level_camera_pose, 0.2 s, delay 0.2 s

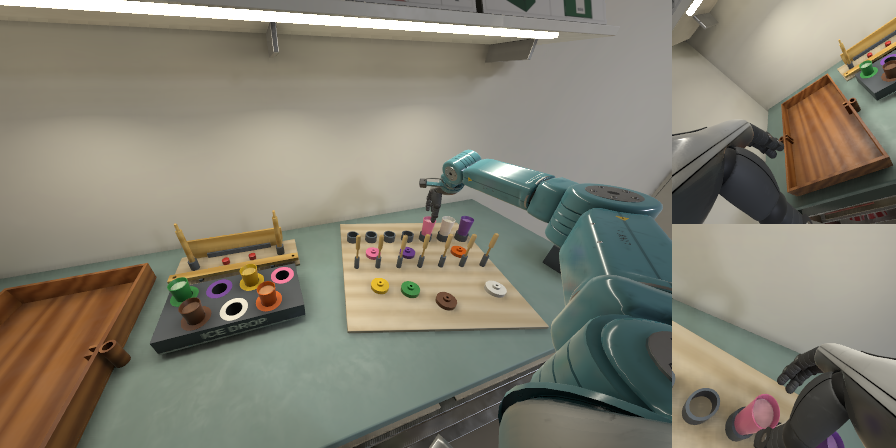R 327 384 660, 0 100 0, 22 0 98, 57, tips 15 11 125, 24 83 125, 6 83 125. L -485 188 -103, 0 100 0, 62 0 -79, 96, tips 15 12 123, 21 -106 124, 4 -106 125. Base. Head -38 33. Camera 503, 0 54 84, 100 0 0
R582596415500600500522500598057t500500500i500500500m500500500 L379547224500600500562500421096t500500500i500500500m500500500 B500500500 E500500

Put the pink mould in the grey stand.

R581597415500600500522500598047t500506500i500495500m500496500
